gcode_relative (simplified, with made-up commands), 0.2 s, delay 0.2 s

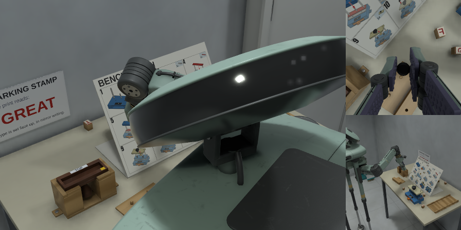R 568 -333 984, 18 -37 -91, -90 -43 0, 16. Base. Camera -39 367 1657, 51 -66 -55, -80 -60 -1

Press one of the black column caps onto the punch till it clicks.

G91 G1 X-17.0 Y-45.1 Z1.4 A0.1 B-0.2 C-0.7 S8.9
